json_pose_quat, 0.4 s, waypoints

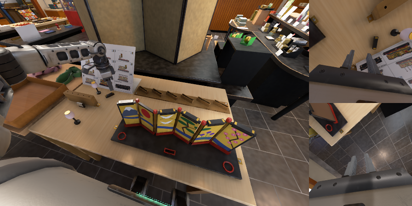R 390 -430 262, 0 0 -100, 91 -42 0, 24. L 505 403 120, -2 1 -100, 69 72 0, 37. Base. Head 16 48. Camera 116 22 505, 64 18 -74, 28 -96 0
{"right": {"position": [0.390, -0.430, 0.262], "rotation": [0.000, -0.841, -0.541, 0.002], "gripper": 0.024}, "left": {"position": [0.505, 0.403, 0.120], "rotation": [0.011, -0.372, -0.928, -0.004], "gripper": 0.037}, "base": [0.000, 0.000, 0.000], "head": [0.279, 0.837]}

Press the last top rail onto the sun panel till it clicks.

{"right": {"position": [0.391, -0.431, 0.261], "gripper": 0.025}, "left": {"position": [0.521, 0.441, 0.102], "rotation": [0.000, -0.286, -0.958, 0.001]}}
